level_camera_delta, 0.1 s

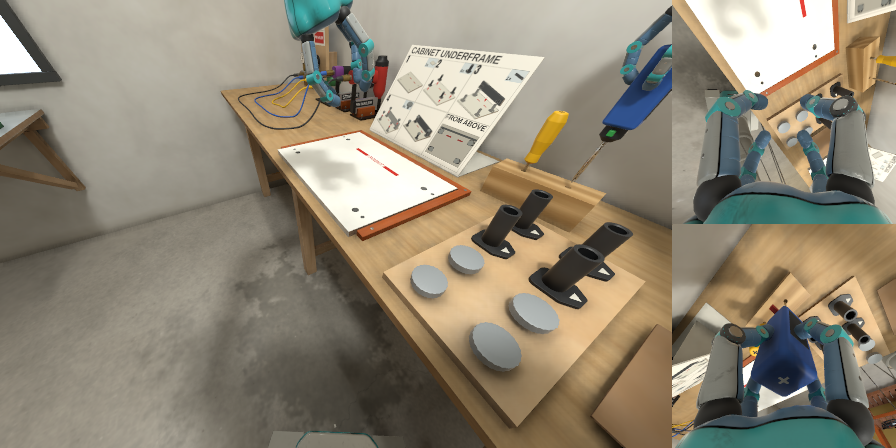R 485 64 396, 0 100 1, -83 1 -56, 34, tips 0 -23 122, 24 0 122, 0 25 122, -24 0 122. L 15 73 390, 42 91 5, 55 -30 78, 51, tips 0 32 123, 32 0 123, 0 -32 123, -32 0 123. Base. Head 2 42. Camera 325, 0 67 74, 100 0 0

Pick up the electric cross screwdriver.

R500465500500500500485t500538469i453500452m500451450r548500453 L500500500t500500500i500500500m500500500r499500500 B500500500
